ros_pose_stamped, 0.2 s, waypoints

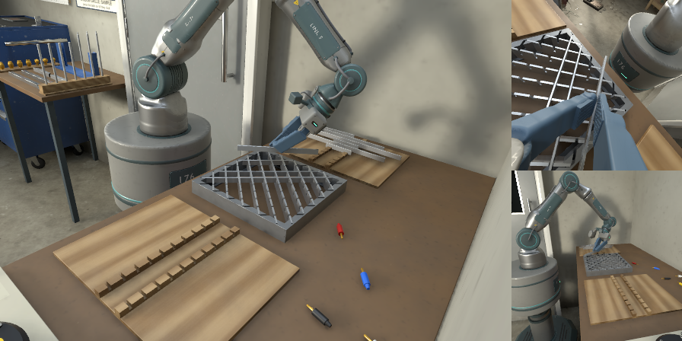R 436 84 901, -50 -41 -76, -68 73 4, 3. Base. Camera 954 -575 1273, -59 66 -47, 72 69 6
pose: {position: {x: 0.4359, y: 0.0844, z: 0.9014}, orientation: {x: 0.350, y: -0.871, z: 0.106, w: 0.327}}
gripper: {position: 0.0027}
base: {forward: 0.0000, left: 0.0000, turn_left: 0.000}

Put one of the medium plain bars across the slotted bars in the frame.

pose: {position: {x: 0.4305, y: 0.0561, z: 0.8834}, orientation: {x: 0.391, y: -0.853, z: 0.122, w: 0.322}}
gripper: {position: 0.0000}
base: {forward: 0.0002, left: -0.0008, turn_left: 0.000}
